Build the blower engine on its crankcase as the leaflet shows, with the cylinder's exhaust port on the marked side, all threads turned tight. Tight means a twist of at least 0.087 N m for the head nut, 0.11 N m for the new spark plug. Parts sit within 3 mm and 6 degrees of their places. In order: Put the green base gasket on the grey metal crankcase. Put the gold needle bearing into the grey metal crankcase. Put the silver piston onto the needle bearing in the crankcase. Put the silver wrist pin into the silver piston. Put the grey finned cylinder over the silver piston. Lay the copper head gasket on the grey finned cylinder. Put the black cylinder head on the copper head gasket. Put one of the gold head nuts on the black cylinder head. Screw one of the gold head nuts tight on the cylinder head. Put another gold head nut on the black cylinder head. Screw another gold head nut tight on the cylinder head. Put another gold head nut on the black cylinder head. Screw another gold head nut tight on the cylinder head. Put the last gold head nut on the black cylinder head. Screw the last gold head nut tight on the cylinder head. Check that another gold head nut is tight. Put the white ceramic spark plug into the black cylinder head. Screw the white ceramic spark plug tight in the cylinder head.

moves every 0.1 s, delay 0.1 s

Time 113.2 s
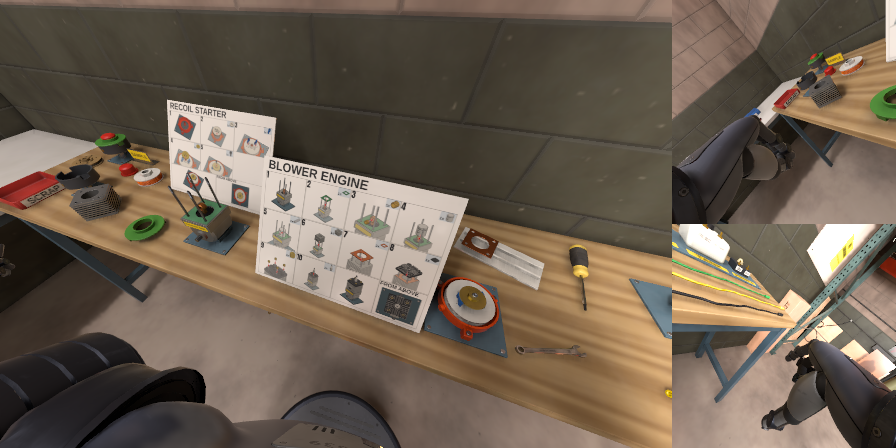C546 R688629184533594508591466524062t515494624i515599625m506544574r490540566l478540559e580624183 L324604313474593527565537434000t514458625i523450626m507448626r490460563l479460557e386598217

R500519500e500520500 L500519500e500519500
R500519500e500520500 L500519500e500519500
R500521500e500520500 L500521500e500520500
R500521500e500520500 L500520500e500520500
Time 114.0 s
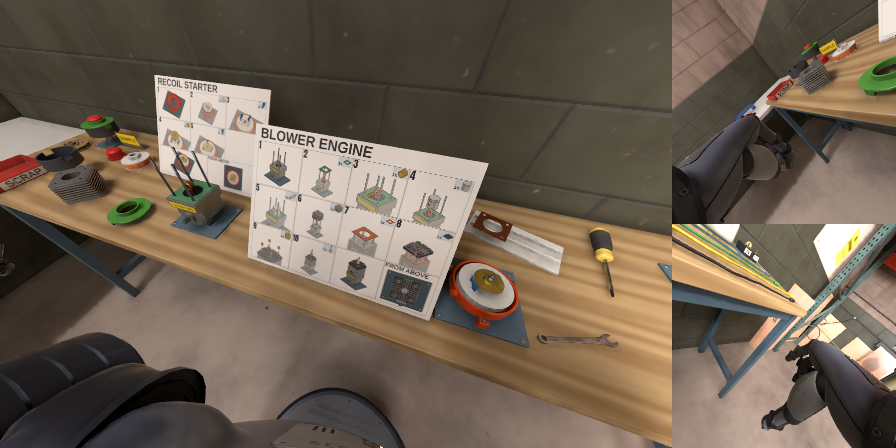C546 R688629184533594508591466524062t515494624i515599625m506544574r490540566l478540559e580624183 L324604313474593527565537434000t514458625i523450626m507448626r490460563l479460557e386598217

R500519500e500520499 L500519500e500520500
R500519500e500520499 L500519500e500520500
R500519500e500520500 L500519500e500520500
R500521500e500520501 L500521500e500520500
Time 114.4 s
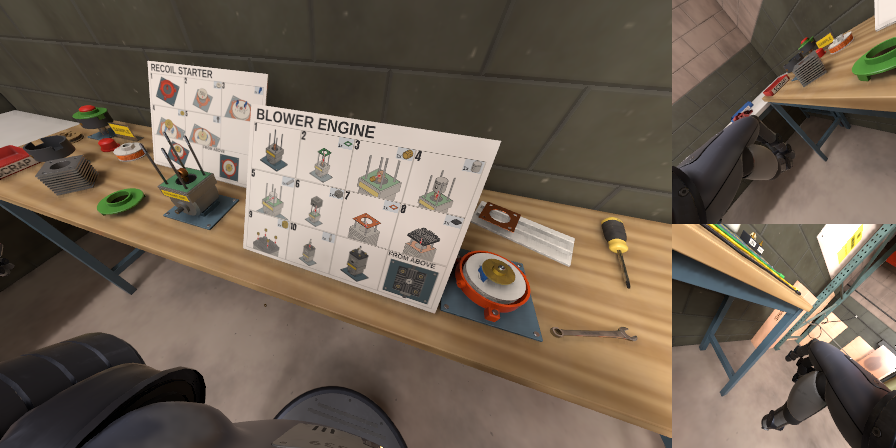C546 R688629184533594509591466524062t515494624i515599625m506544574r490540566l478540559e580624183 L324604313474593527565537434000t514458625i523450626m507448626r490460563l479460557e386598217

R500521500e500520500 L500520500e500520500
R500520500e500520500 L500520500e500520500
R500519500e500520500 L500519500e500520500
R500519500e500520500 L500520500e500520500
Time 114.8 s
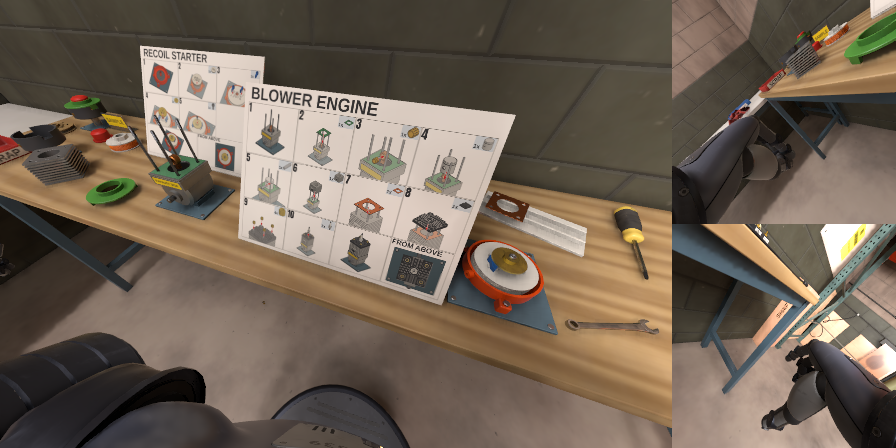C546 R688629184533594509591466524062t515494624i515599625m506544574r490540566l478540559e580624183 L324604313474593527565537434000t514458625i523450626m507448626r490460563l479460557e386598217

R500519500e500520500 L500520500e500520500
R500520500e500520500 L500520500e500520500
R500520500e500520500 L500519500e500519500
R500518500e501519499 L500517500e499518500
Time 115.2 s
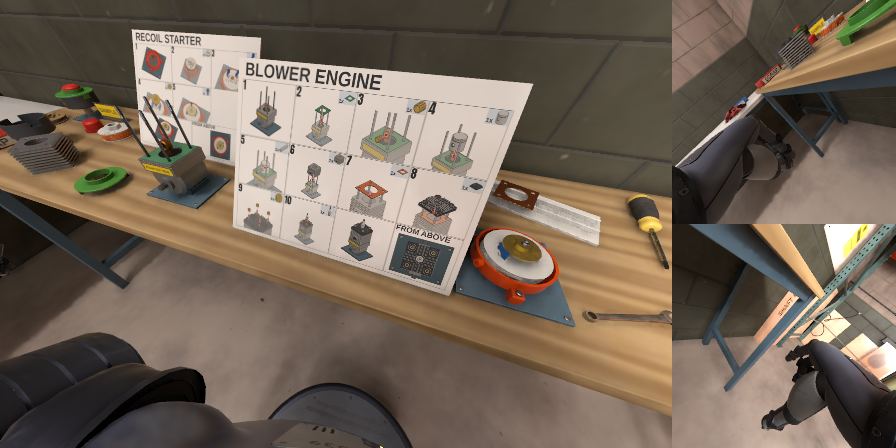C546 R688629184533594508591466524062t515494624i515599625m506544574r490540566l478540559e580624183 L324604313474593527565537434000t514458625i523450626m507448626r490460563l479460557e386598217

R500514500e502518498 L500514500e498517500
R500510500e502514499 L500510500e498513500
R500507500e501509500 L500507500e499508500
R500504500 L501504500e500504500
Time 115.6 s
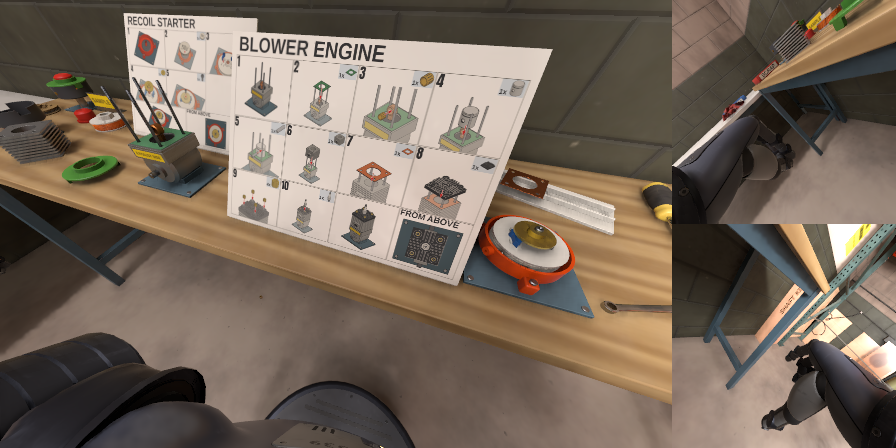C546 R688627184533594508591466524062t515494624i515599625m506544574r490540566l478540559e580625183 L324602313474593527565537434000t514458625i523450626m507448626r490460563l479460557e385597217

hold
L500501500
hold
hold
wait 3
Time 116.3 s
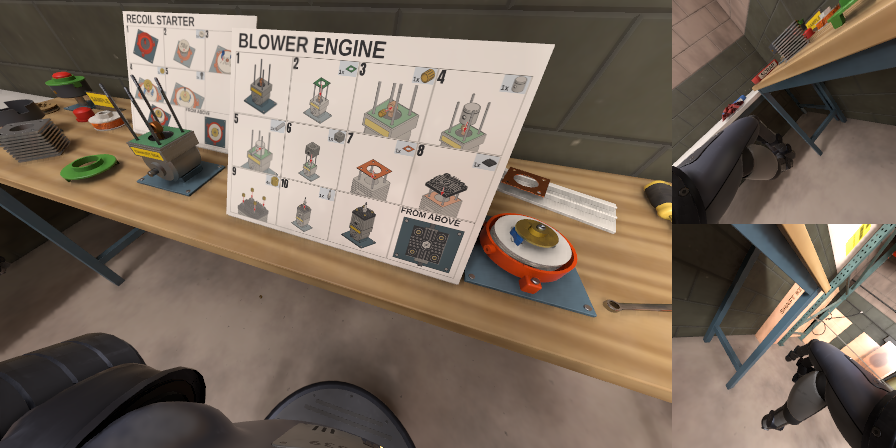C546 R688627184533594508591466524062t515494624i515599625m506544574r490540566l478540559e580625183 L324602313474593527565537434000t514458625i523450626m507448626r490460563l479460557e385598217

hold
R500501500
R500503500 L500502500
R500506500e500505500 L500506500e500506500
R500509500e501509500 L500509500e500510501
R500511500e501512499 L500512500e500513501
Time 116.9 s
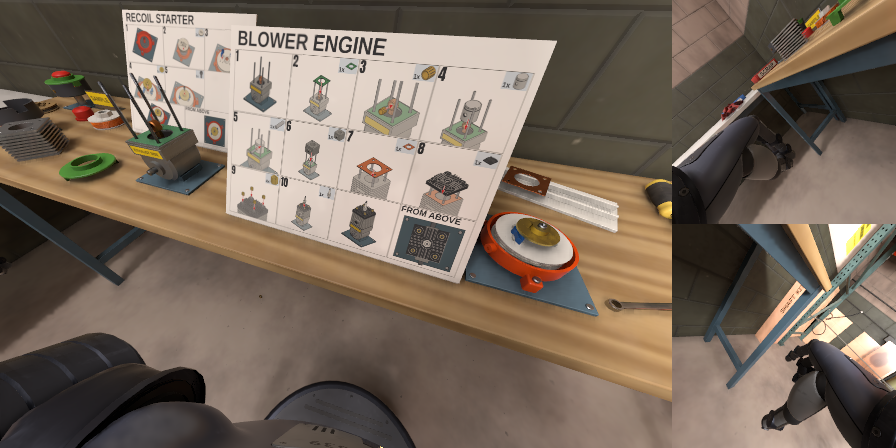C546 R687628184533594509591466524062t515494624i515599625m506544574r490540566l478540559e580624183 L324602313474593527565537434000t514458625i523450626m507448626r490460563l479460557e386597217

R500514500e501515499 L500514501e500514500
R500518500e500518500 L500518500e499518500
R500520500e500520500 L500520500e500520500
R500523500e499521501 L500523500e501522500
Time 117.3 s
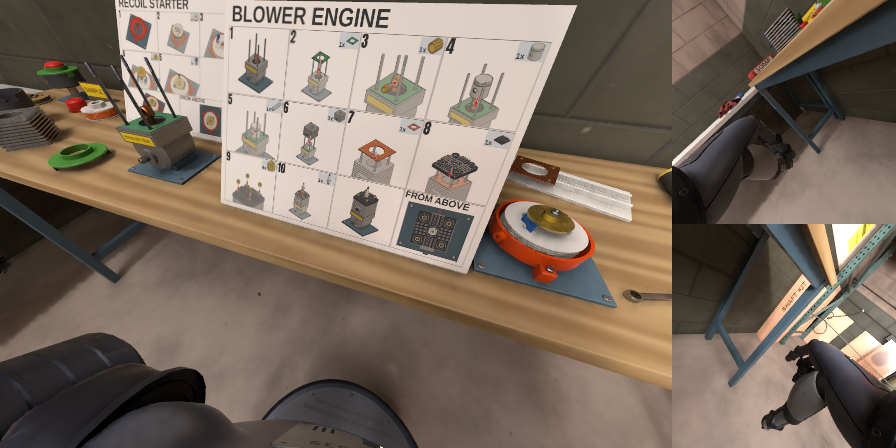C546 R688627184533594508591466524062t515494624i515599625m506544574r490540566l478540559e580624183 L324602313474593527565537434000t514458625i523450626m507448626r490460563l479460557e385597217

R500526500e498521501 L500526500e502523500
R500524500e499521501 L500524500e502522499
R500521500e500520500 L500520500e500520500
R500519500e501520500 L500519500e499519500
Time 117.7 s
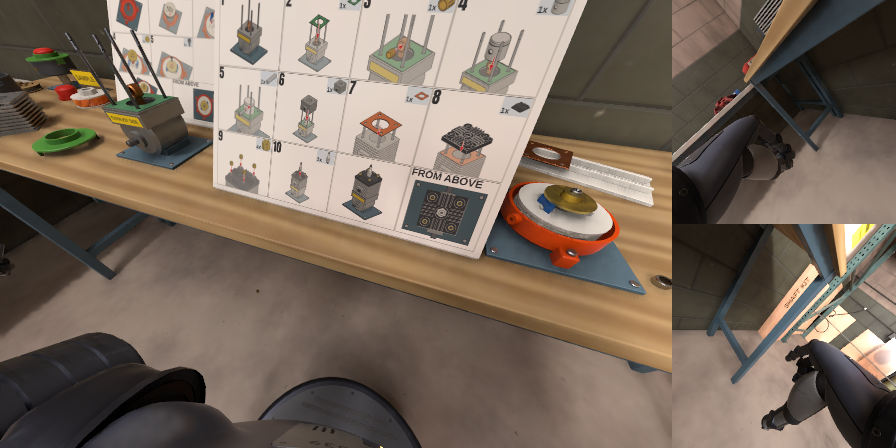C546 R688629184533594509591466524062t515494624i515599625m506544574r490540566l478540559e580624183 L324604313474593527565538434000t514458625i523450626m507448626r490460563l479460557e386598217

R500520500e500520500 L500521500e500520500
R500519500e500520500 L500520500e500520500
R500520500e500520500 L500520499e500520500
R500521500e500520500 L500520500e500520500
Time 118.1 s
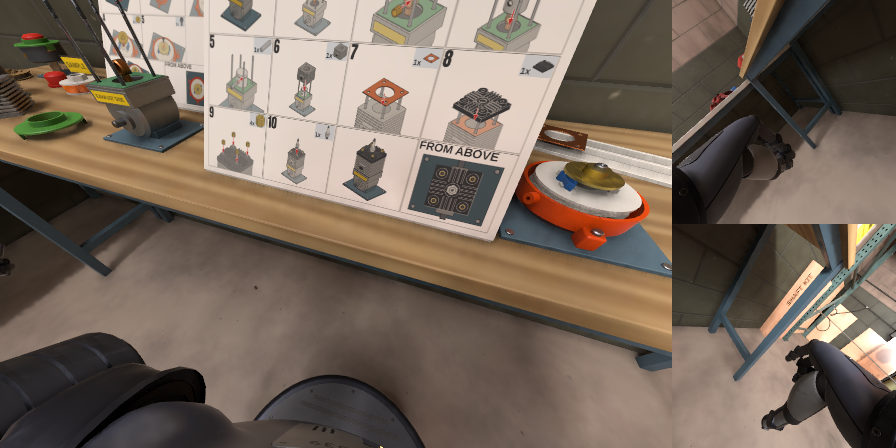C546 R688629184533594509591466524062t515494624i515599625m506544574r490540566l478540559e580624183 L324604313474593527565537434000t514458625i523450626m507448626r490460563l479460557e386598217

R500520500e500520500 L500520500e500520500
R500519501e501520500 L500519500e500520500
R500520500e500520500 L500520500e500520500
R500520500e500520500 L500520500e500520500
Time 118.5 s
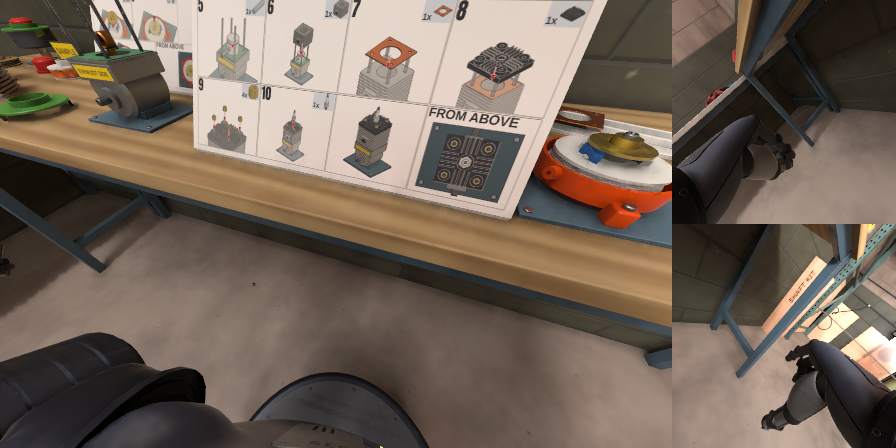C546 R688629184533594508591466524062t515494624i515599625m506544574r490540566l478540559e580624183 L324604313474593527565537434000t514458625i523450626m507448626r490460563l479460557e386598217

R500519500e500520500 L500519500e500520500
R500519500e501520500 L500519500e500520500
R500521500e500520500 L500521500e500520500
R500521500e500520500 L500521500e500520500
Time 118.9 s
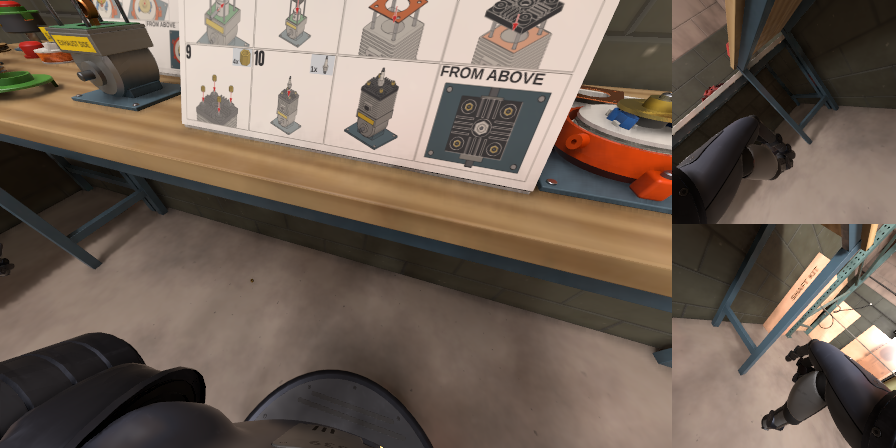C546 R688629184533594508591466524062t515494624i515599625m506544574r490540566l478540559e580624183 L324604313474593527565537434000t514458625i523450626m507448626r490460563l479460557e386598217

R500520500e500520500 L500520500e500520500
R500519500e500520500 L500519500e500520500
R500519500e500520500 L500519500e500520500
R500519500e500520500 L500519500e500520500
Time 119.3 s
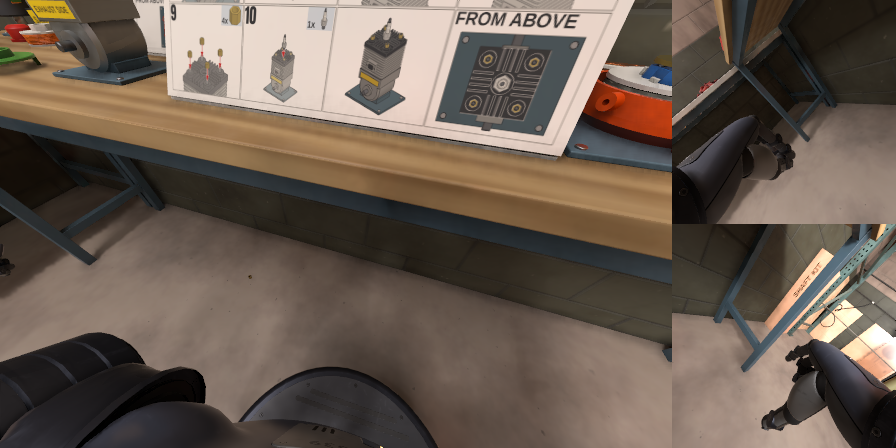C546 R688629184533594508591466524062t515494624i515599625m506544574r490540566l478540559e580624183 L324604313474593527565537434000t514458625i523450626m507448626r490460563l479460557e386598217

R500519500e501520499 L500519500e500519500
R500521500e500520500 L500520500e500520500
R500520500e500520500 L500520500e500520500
R500521500e500520500 L500521500e500520500
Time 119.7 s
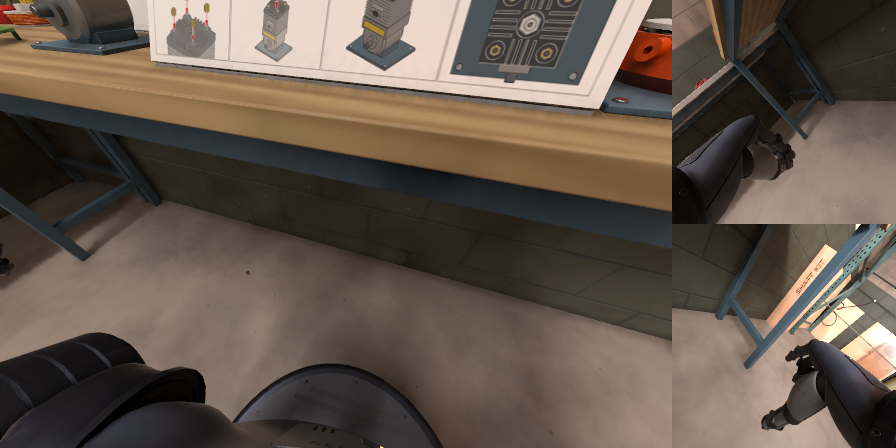C546 R688629184533594508591466524062t515494624i515599625m506544574r490540566l478540559e580624183 L324604313474593527565537434000t514458625i523450626m507448626r490460563l479460557e386598217

R500519500e500520500 L500520500e500520500
R500520500e500520500 L500520500e500520500
R500520500e500520500 L500520500e500520500
R500521500e500520500 L500520500e500520500
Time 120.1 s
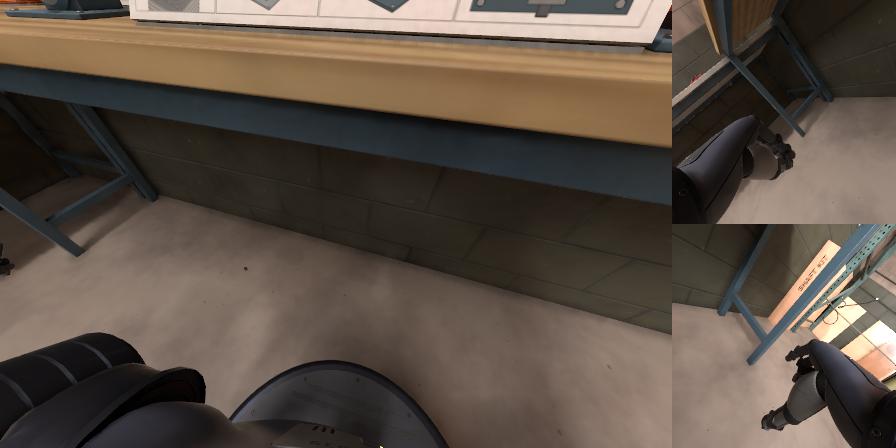C546 R688629184533594508591466524062t515494624i515599625m506544574r490540566l478540559e580624183 L324604313474593527565537434000t514458625i523450626m507448626r490460563l479460557e386598217

R500520500e500520500 L500520500e500520500
R500519500e500520500 L500519500e500520500
R500519500e500520500 L500520500e500520500
R500520500e500520500 L500520500e500520500
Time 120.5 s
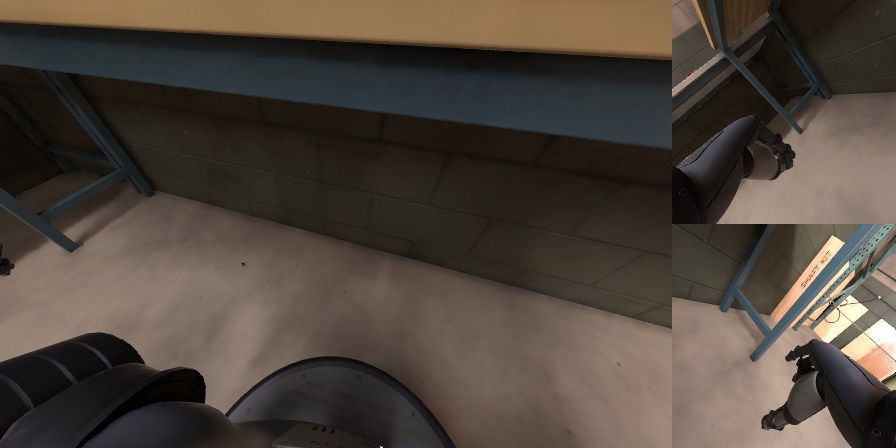C546 R688629184533594508591466524062t515494624i515599625m506544574r490540566l478540559e580624183 L324604313474593527565537434000t514458625i523450626m507448626r490460563l479460557e386598217

R500520500e500520500 L500519500e500520500
R500520500e500520500 L500520500e500520500
R500520500e500520500 L500520500e500520500
R500520500e500520500 L500520500e500520500
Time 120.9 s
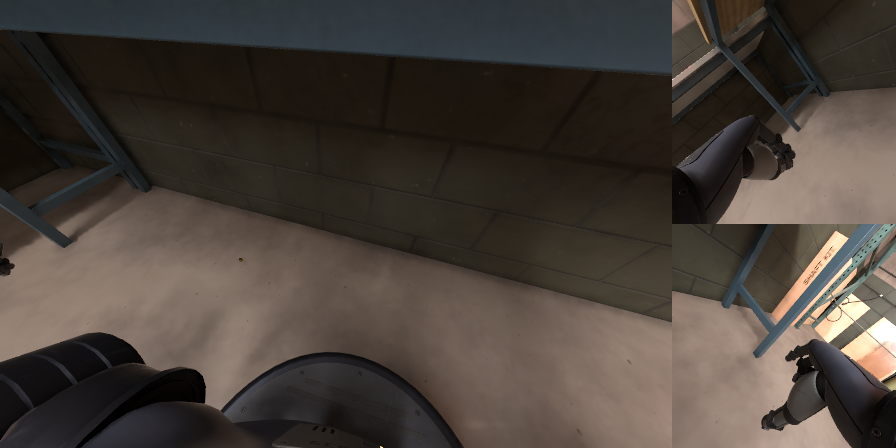C546 R688629184533594508591466524062t515494624i515599625m506544574r490540566l478540559e580624183 L324604313474593527565537434000t514458625i523450626m507448626r490460563l479460557e386598217

R500518500e501520499 L500518500e499519500
R500515500e502519498 L500515500e498518500
R500512500e502516499 L500512500e498515500
R500509500e501510500 L500508500e499510500
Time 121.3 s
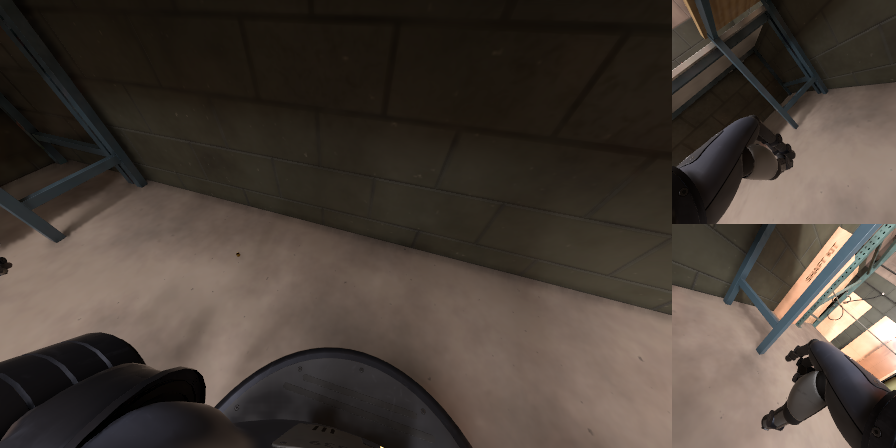C546 R688627184533594508591466524062t515494624i515599625m506544574r490540566l478540559e580624183 L324602313474593527565537434000t514458625i523450626m507448626r490460563l479460557e386597217

R500505500e500505500 L500505500e500506500
hold
R500501500
hold
hold
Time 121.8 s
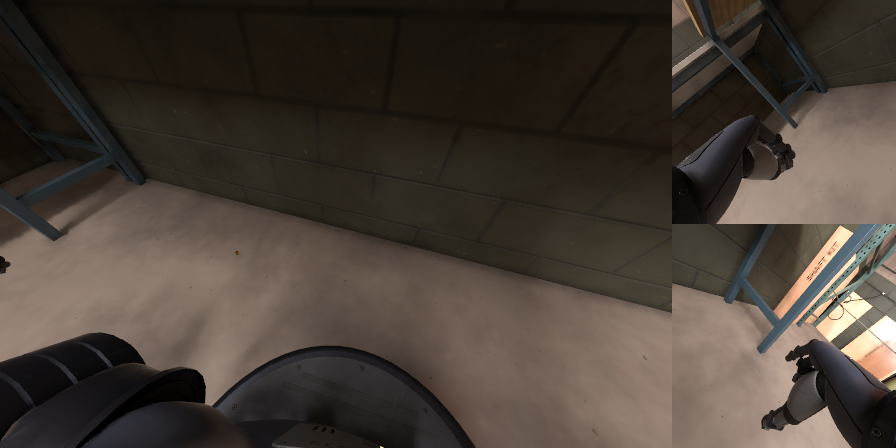C546 R688627184533594508591466524062t515494624i515599625m506544574r490540566l478540559e580625183 L324602313474593527565537434000t514458625i523450626m507448626r490460563l479460557e385598217

hold
R500501500
hold
Lt501497499i500500499
Lt501507501i502489502m499506494
Lt501521503i501471504m498513478r500500501
Lt498539502i495457502m498513462r500500502l500500501
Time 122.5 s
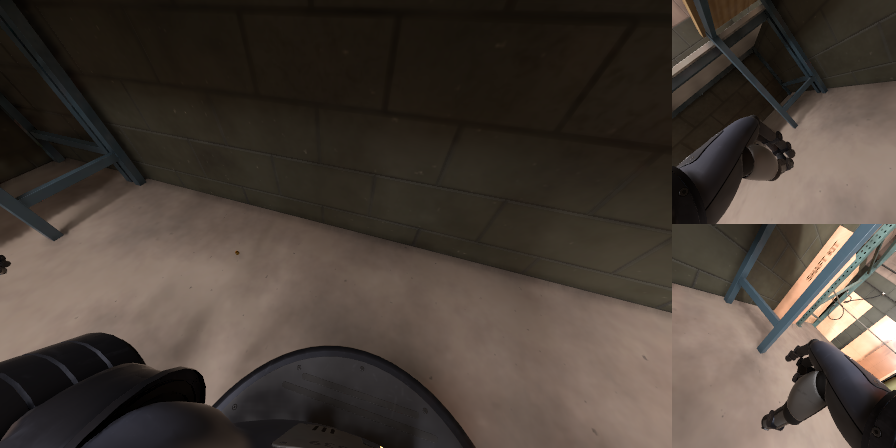C546 R688627184533594508591466524062t515494624i515599625m506544574r490540566l478540559e580625183 L324602313474593527565537434000t515461625i525444627m506451622r490460563l479460557e385598218

Lt500543498i492459497m500503458
Lt500534496i493476496m501495471r500500502l500500502
Lt501520496i494485496m502495487
hold
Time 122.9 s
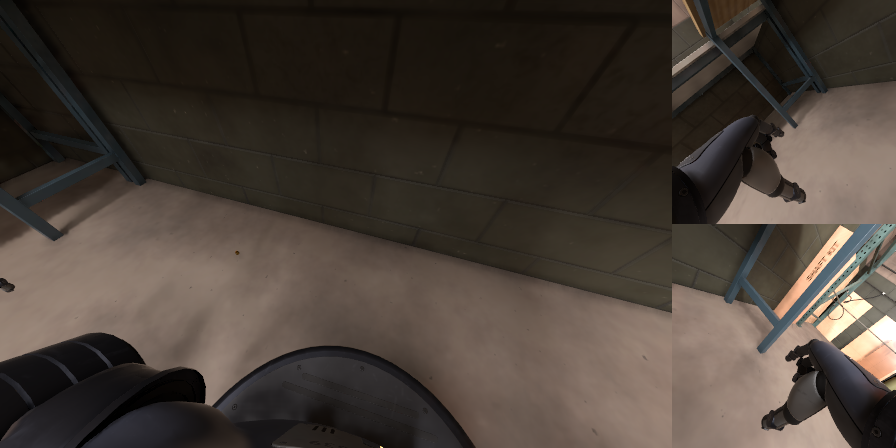C546 R688627184533594508591466524062t515494624i515599625m506544574r490540566l478540559e580625183 L324602313474593527565537434062t515506625i518400626m505457576r490460565l478460559e385598218

Li498496498
Li500497499m500500499
L503503503t500494501i500507501
L509508508499499500500t500489501i500512500
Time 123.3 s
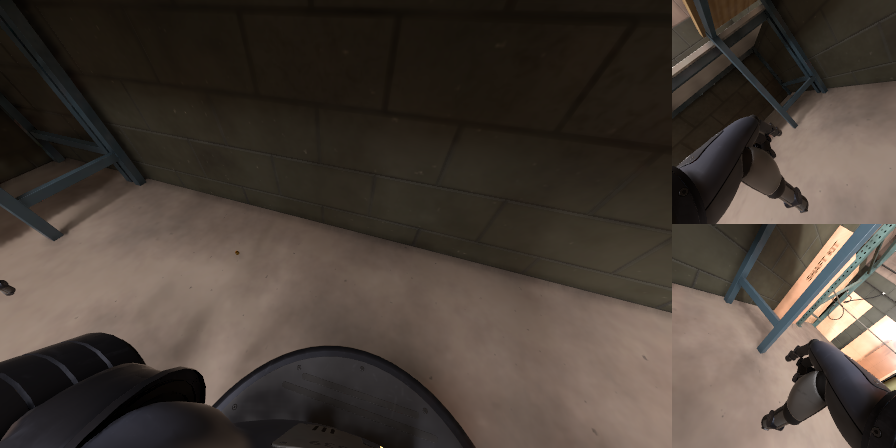C546 R688627184533594508591466524062t515494624i515599625m506544574r490540566l478540559e580625183 L324602313474593527565537434070t515512623i515397625m506457575r490460566l478460559e385598218

L515514515499499499500t500486501i500513501
L523521522499499499500t500488500i500511500
L529526527499498499500t500488500i500512500
L532529531499498500500t500488500i500511500
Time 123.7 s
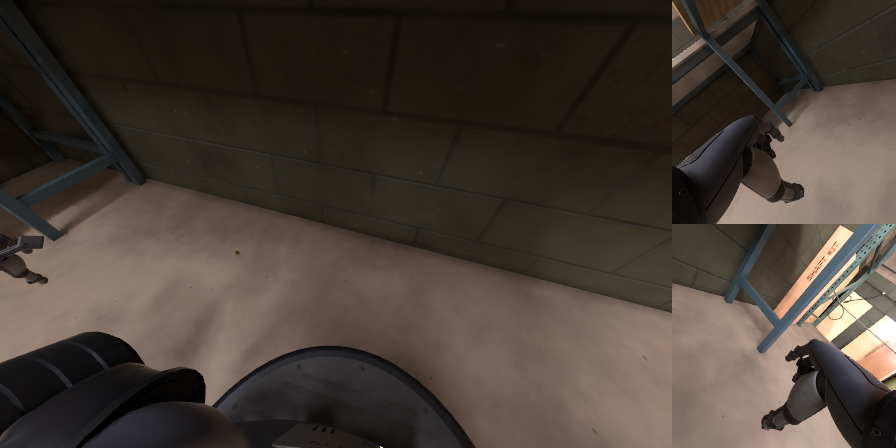C546 R688627184533594508591466524062t515494624i515599625m506544574r490540566l478540559e580625183 L333610321474593525566536434046t515496624i515413626m506457574r490460566l478460559e386601221

L534531533500498500500t500488500i500511500
L535532533502498500500t500489500e509519520
L535532532503498499500t500491500i500505500
L535531532503499499500t500502500
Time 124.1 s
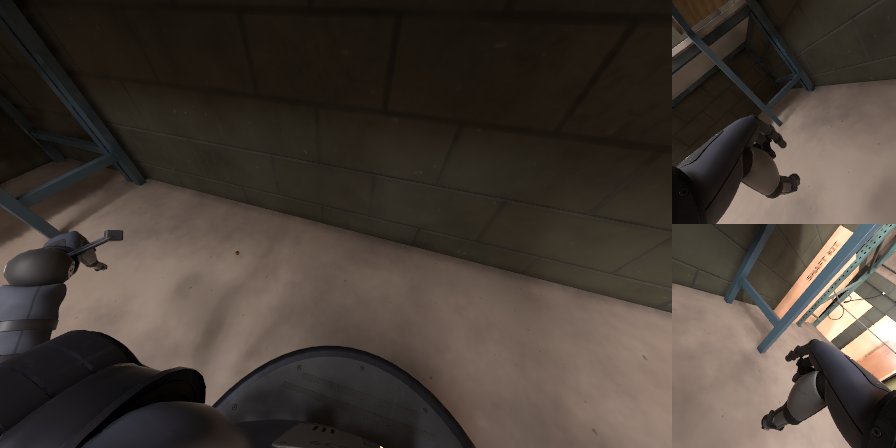C546 R688627184533594508591466524062t515494624i515599625m506544574r490540566l478540559e580625183 L347623335473593525569537437026t515482625i515425626m506457574r490460566l478460559e389610230

L535532532503499498500t500498499i500508499m500500499r500500499l501500499
L534532532503499497500t500497500i500503500m500499500r500500501l501501500
L534531533503499495500t500495499i500504499r500501500
L534531533502499494500t500499500i500498500m500500501r500500501e519517528
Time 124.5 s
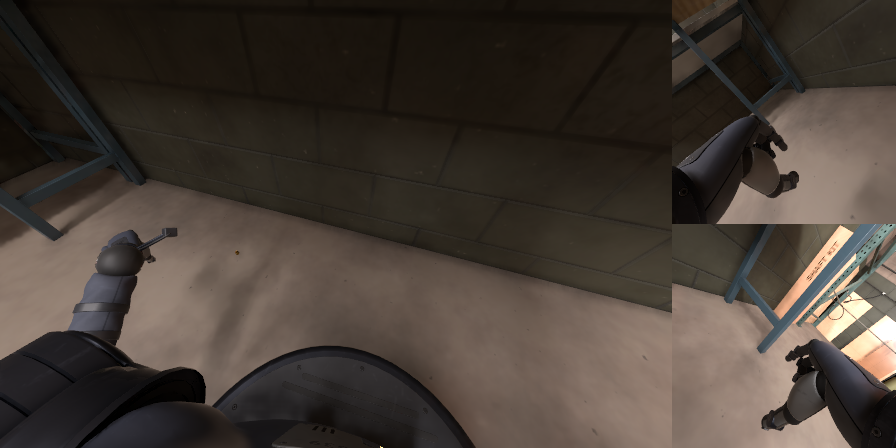C546 R688627184533594508591466524062t515494624i515599625m506544574r490540566l478540559e580625183 L363637350476593529571537440021t515479624i515430625m506456573r490460566l479461559e397620241

L534532532501499492500t500499500i500499500e519514528
L533532532500499490500e520512530
L533531533499500489500
L533531533497500487500
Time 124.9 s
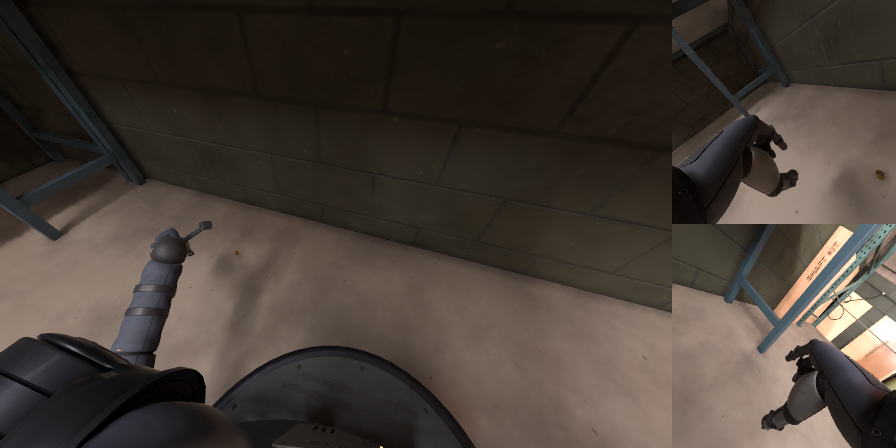C546 R688627184533594508591466524062t515494624i515599625m506544574r490540566l478540559e580625183 L378651364488595529576528442020t515478624i515429625m506457574r490460566l479461559e406626254

L531529532496500486500
L528527529496500486500
L524523524496500488500
L517516518496500491500
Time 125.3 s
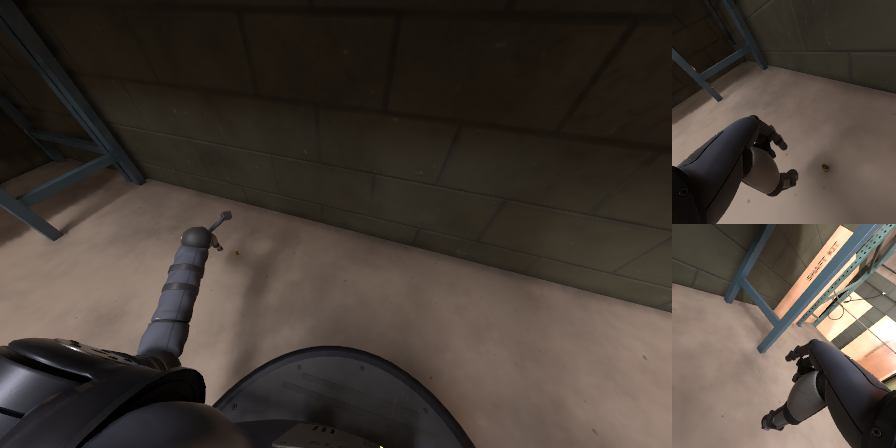C546 R688627184533594508591466524062t515494624i515599625m506544574r490540566l478540559e580625183 L392664378508597524580508441019t515477624i515429625m506457574r490460566l479461559e414628269

L511510512498500494500
L505505505499500497500
hold
hold
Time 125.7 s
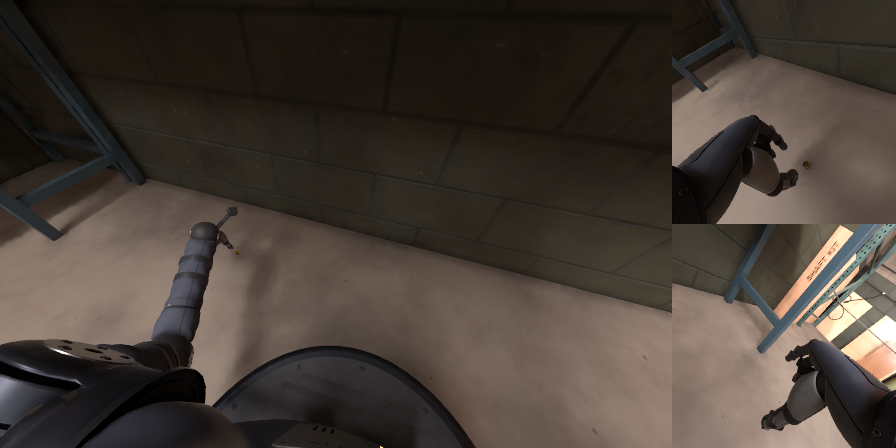C546 R688627184533594508591466524062t515494624i515599625m506544574r490540566l478540559e580625183 L396668382515597520580500441019t515477624i515429625m506457574r490460566l479461559e417627277

hold
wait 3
L501501501500504503500t500499500i500501500
L501502501501508508500t500496499i500504499m500500499r500500499
L502504501501511513500t500497500i500502500m499500500r499500500
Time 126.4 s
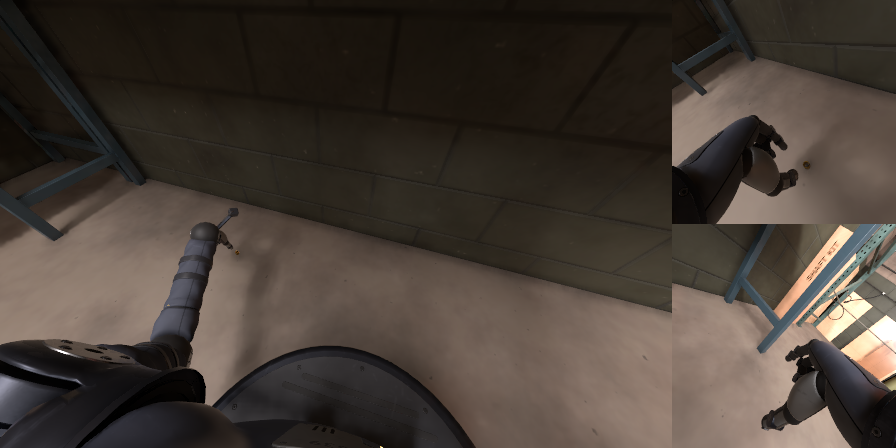C546 R688627184533594508591466524062t515494624i515599625m506544574r490540566l478540559e580625183 L396668382513597520578503437019t515477624i515429625m506457574r490460566l479461559e417627276

L504505502500515516500i500502500m500499500r500500499
L504506503500517518500t500495499i500505499m500500498r500500498l500499498
L504507503499518519500t500501500i499500500m500500501r501500500l500499500
L505507503497518519500t500497499i500504499m500500499r500500499l500500499
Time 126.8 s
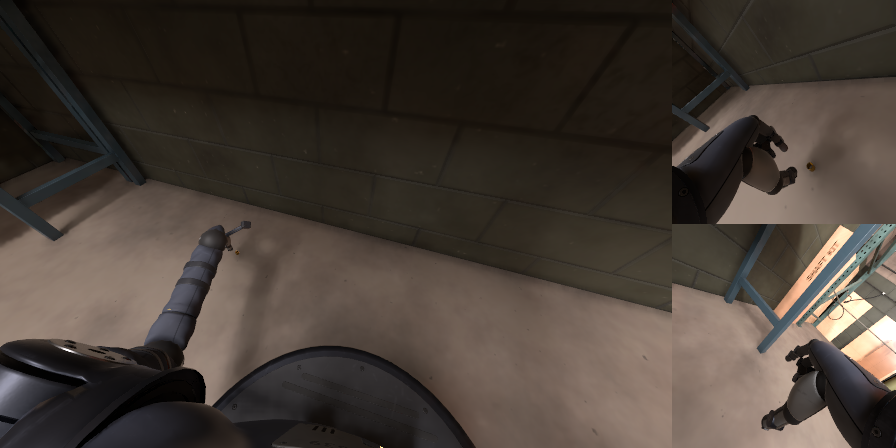C546 R688627184533594508591466524062t515494624i515599625m506544574r490540566l478540559e580625183 L397671383492598519558520421012t515473624i516433625m506456573r490460565l479461558e414627274

L504506503496518519500t500501501i500499501m500500501r500500501l500500501e487493500
L504507503495518520500t500498500i500502500
L503508503495517520500t501494499i501505499m500500498r500499498l500500498
L504508503493517519500t500501500i499500500m500500501r500500501l500500501
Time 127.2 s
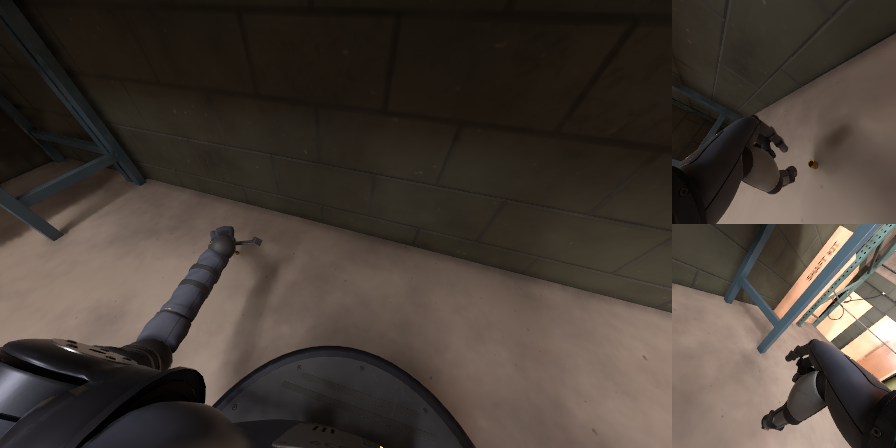C546 R688627184533594508591466524062t515494624i515599625m506544574r490540566l478540559e580625183 L398674385468593518527527408012t515472624i515434625m506457574r490460565l479461559e409624274

L504507503492517519500i499498501
L504506503491516519500t499504501
L504508503490515518500
L503507503489514517500
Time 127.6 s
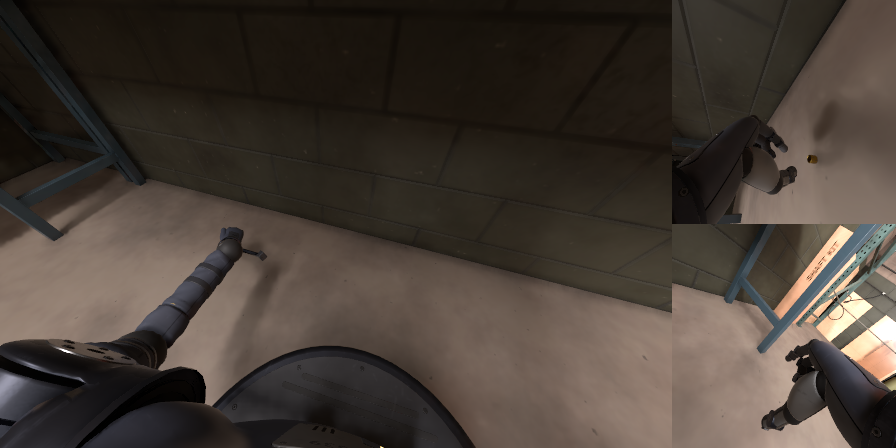C546 R688627184533594508591466524062t515494624i515599625m506544574r490540566l478540559e580625183 L399676386446583517496518402013t515473624i515432626m506457574r490460566l479461560e407622277

L503506502490512516500
L503505502493509512500
L501504501495506508500
L500501501497503504500
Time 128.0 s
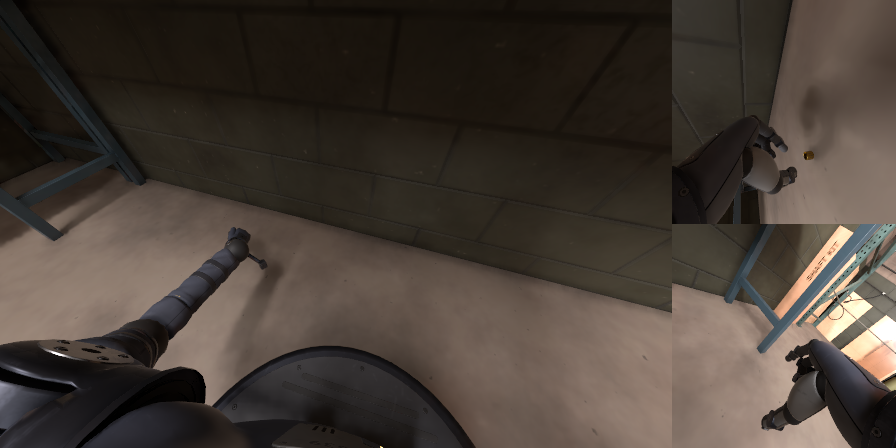C546 R688627184533594508591466524062t515494624i515599625m506544574r490540566l478540559e580625183 L399679387433572517478502403014t515474624i515432626m506457574r490460566l479461560e406619281

hold
hold
hold
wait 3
L500508500
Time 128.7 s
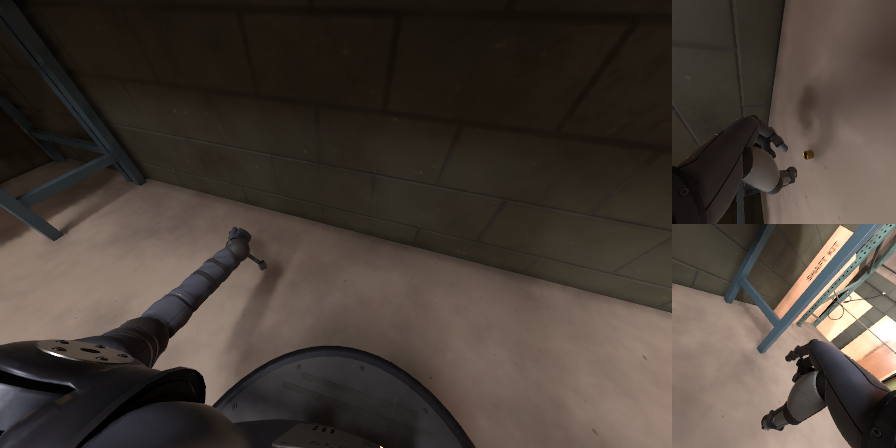C546 R688627184533594508591466524062t515494624i515599625m506544574r490540566l478540559e580625183 L399679387431571517476500403014t515474624i515432626m506457574r490460566l479461560e406619282

L499515500
L500516500
L500513500
L500512500
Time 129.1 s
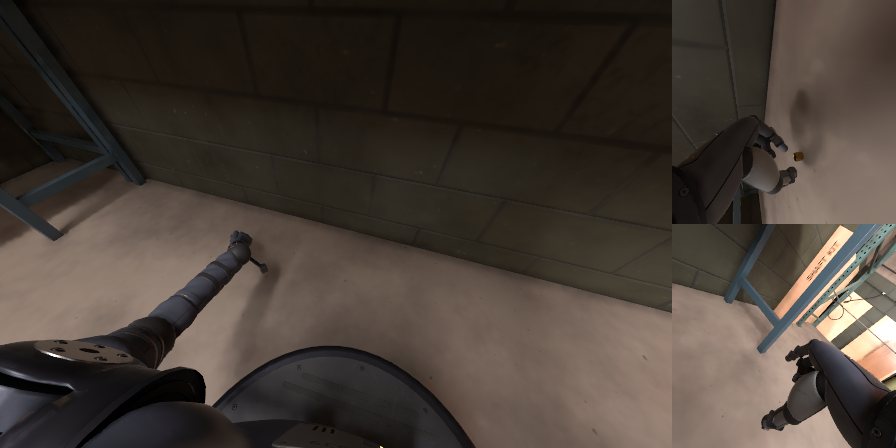C546 R688627184533594508591466524062t515494624i515599625m506544574r490540566l478540559e580625183 L399684387431571517476500403014t515474624i515432626m506457574r490460566l479461560e409620283

L500510500
L501506500
hold
hold
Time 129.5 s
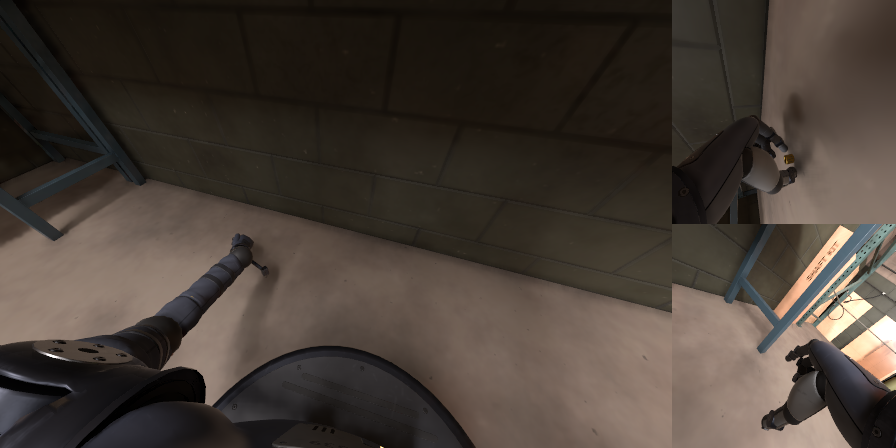C546 R688627184533594508591466524062t515494624i515599625m506544574r490540566l478540559e580625183 L399688387431571517476500403014t515474624i515432626m506457574r490460566l479461560e411621283

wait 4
Lt500495500i501507500
hold
Li501507499
Lt500496500i500507499
Lt500496500i500506500
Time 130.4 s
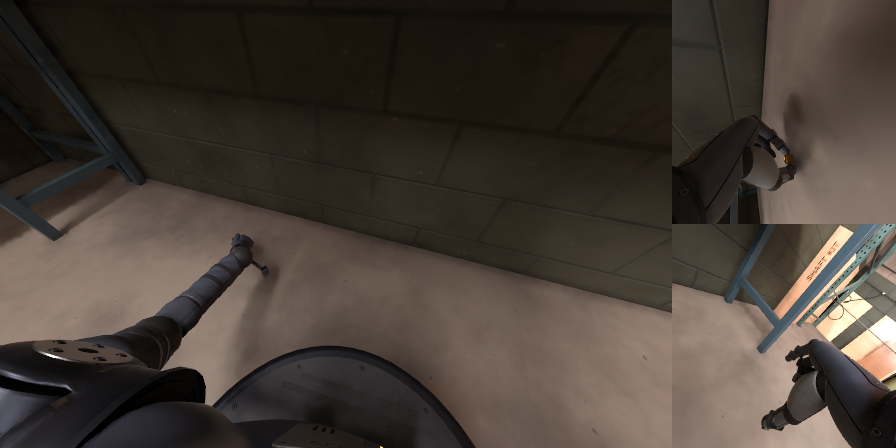C546 R688627184533594508591466524062t515494624i515599625m506544574r490540566l478540559e580625183 L399688387431571517476500403006t515469624i516439625m506457574r490460566l479461560e411621283

hold
Li500502499m500500499r500500499l500500499
Lt501497499i501503498m500500497r500500497l500500498
Lt501493498i501506498l501500497
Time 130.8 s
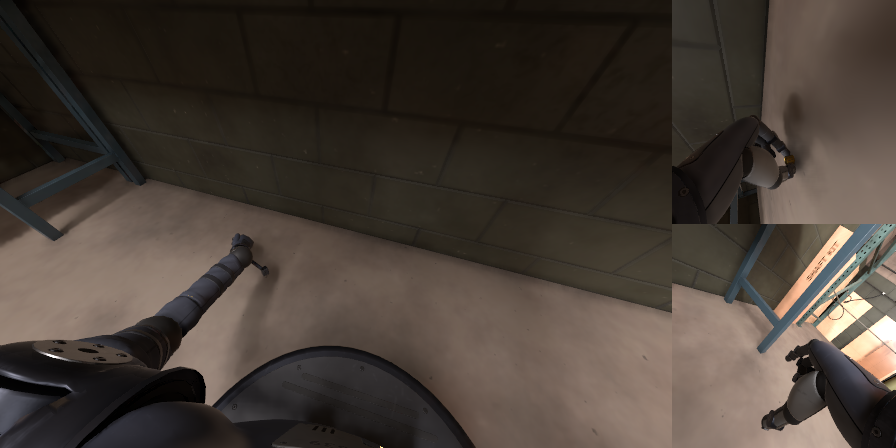C546 R688627184533594508591466524062t515494624i515599625m506544574r490540566l478540559e580625183 L399688387431571517476500403004t515468625i516442626m506457574r490460566l478461559e411621283

Lm500500497r500500497
Lm500500497r500500498l500500498
hold
Li501506498m500500498r500499498l500499498
L499495500
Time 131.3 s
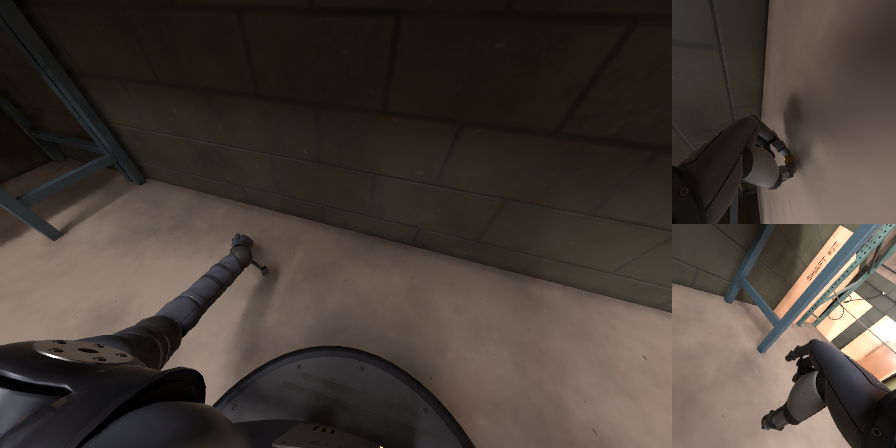C546 R688627184533594508591466524062t515494624i515599625m506544574r490540566l478540559e580625183 L399688387431571517476500403003t515467624i516442626m506456570r490460562l479461556e411621283

L499485501
L498476499501499498500
L496473497502499496500
L490474491504499492500
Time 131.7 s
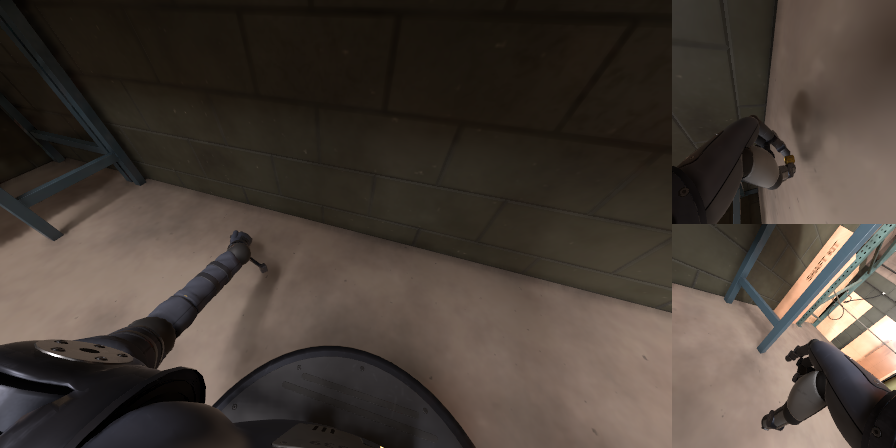C546 R688627184533594508591466524062t515494624i515599625m506544574r490540566l478540559e580625183 L399682387432571517477501403003t515467624i516442626m506456569r490459561l479460555e408620282

L483475483507498485500e465485473
L476474476510496480500e460480464
L472471473511495478500e461477459
L470468470510494479500
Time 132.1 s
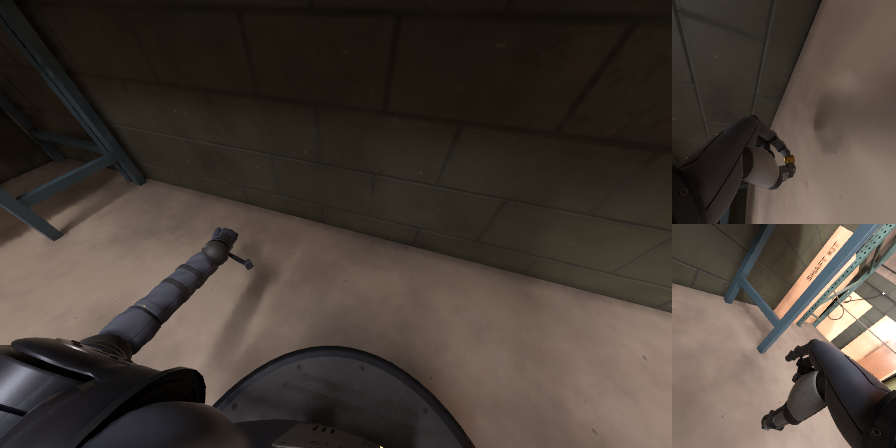C546 R688627184533594508591466524062t515494624i515599625m506544574r490540566l478540559e580625183 L392671380447582523482515403003t515467624i516442626m506456569r490459561l479460555e394614270

L469465468509492480500
R500500499 L468465467507490483500
L468466466505489486500
R500500500 L467466466504489490500
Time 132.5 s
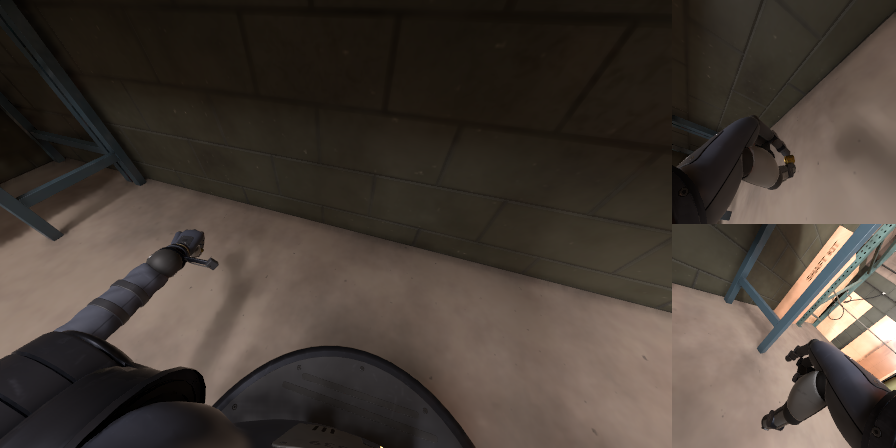C546 R688627184533594509591466524062t515494624i515599625m506544574r490540566l478540559e580625183 L380656366470590531500532405003t515467624i516442626m506456569r490459561l479460555e380603251

R500500501 L467466466502488494500
L467466466501487496500
L468467465501486498500
L468467465500486500500e508501470
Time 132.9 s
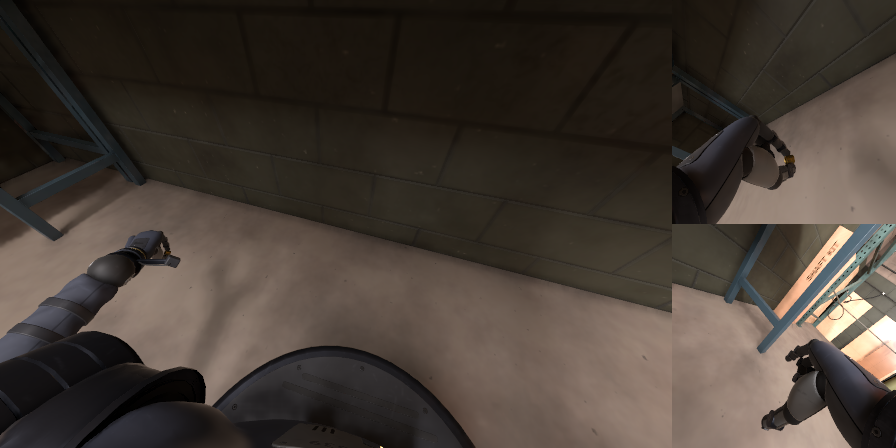C546 R687627184533594508591466524062t515494624i515599625m506544574r490540566l478540559e580625183 L367641352476592531520536409003t515467624i516442626m506456569r490459561l479460555e377594235

L468467466500486501500e512507474
L469467466500486501500e516514478
L469467466501486500500e518516482
L469467466502486499500e516514486
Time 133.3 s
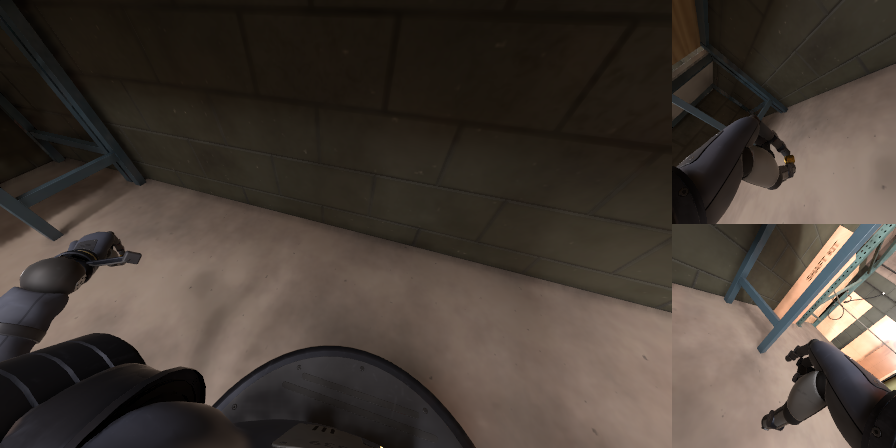C546 R687627184533594509591466524062t515494624i515599625m506544574r490540566l478540559e580625183 L353625336470592526538537415003t515467624i516442626m506456569r490459561l479460555e382596223

L468466466503487497500e511507488
L470468468504488496500e509509494
L473471471504490495500e506507497
L478477476504492494500
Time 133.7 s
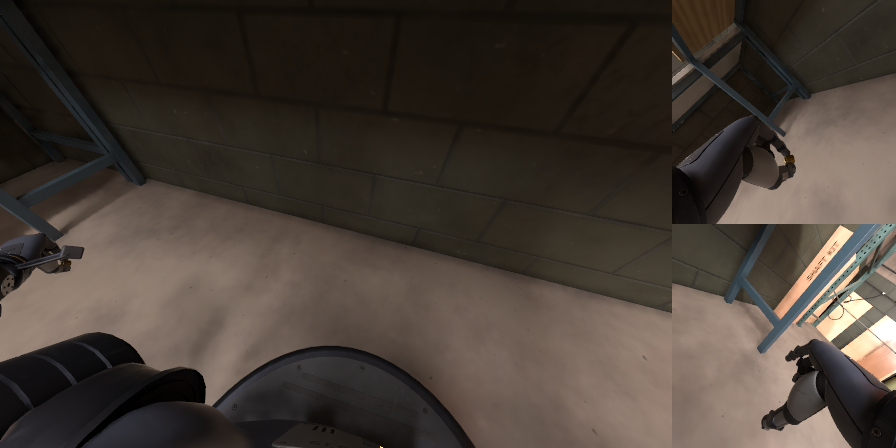C546 R687627184533594509591466524062t515494624i515599625m506544574r490540566l478540559e580625183 L340610321469592525556539426003t515467624i516442626m506456569r490459561l479460555e387601218

L484482483503494495500
L490490490502497497500
L496496496
L499499499500499500500
